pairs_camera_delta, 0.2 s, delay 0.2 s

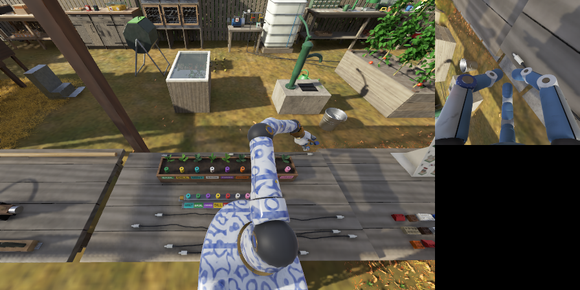R 578 -2 924, 71 39 59, -70 50 51, 17, tips 0 -17 147, 14 8 146, -14 8 146. Base. Head 0 51. Camera 826, 0 -63 -78

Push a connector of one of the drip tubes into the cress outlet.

position x=+2 y=+4 z=+5 rotation rx=+0.3 ry=-0.1 rz=-0.2 grip=+1 thumb thumb_x=+0 thumb_y=-1 thumb_z=-1 index index_x=+0 index_y=+0 index_z=+0 middle middle_x=+0 middle_y=+0 middle_z=+0 | base forward=+0 left=+0 turn_left=+0.0 | head pan=+0.1 tilt=+0.0
